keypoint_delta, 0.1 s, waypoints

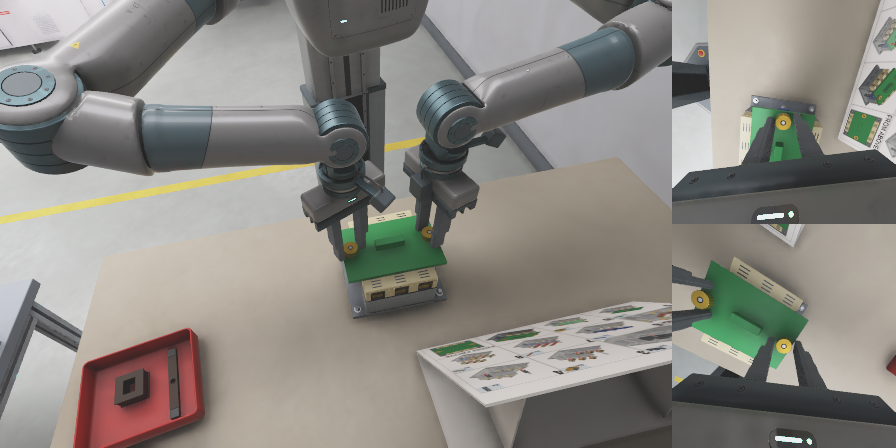R -25 556 394, 0 100 0, -84 0 -53, 36. L 125 558 418, 0 100 0, 46 0 -89, 36. Base. Camera 676, -7 78 63, 100 9 0

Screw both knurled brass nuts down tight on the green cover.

R500500500476501520524501478 L500500500522500522476500478 B500500500
